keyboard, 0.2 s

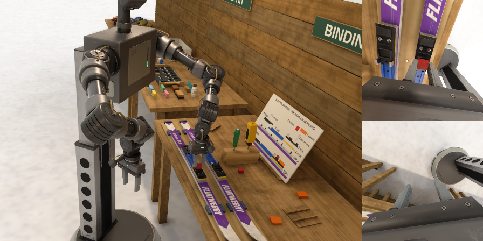R -137 883 1177, 0 100 0, -77 0 63, 58. L 157 922 1424, 0 100 0, -96 0 -27, 27. Base. Camera 1836, 3 44 90, 100 -8 0

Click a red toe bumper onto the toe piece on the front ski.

L> f1 w1 q1 x27
